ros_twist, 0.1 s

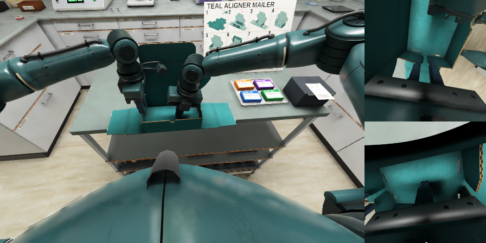R 471 -24 896, 8 23 -97, 3 -97 -23, 0. L 469 102 950, 2 0 -100, -100 0 -2, 21. Base. Head -5 52. Camera 102 -7 1321, 62 -5 -79, -9 -100 0

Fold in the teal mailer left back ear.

right_twist: {linear: {x: 0.000, y: 0.000, z: 0.000}, angular: {x: 0.00, y: 0.00, z: 0.00}}
right_gripper: {position: 0.000}
left_twist: {linear: {x: -0.001, y: -0.021, z: -0.022}, angular: {x: 0.00, y: 0.00, z: 0.00}}
left_gripper: {position: 0.020}
cmd_vel: {linear: {x: 0.000, y: 0.000}, angular: {z: 0.00}}
head: {pan: 0.00, tilt: 0.00}
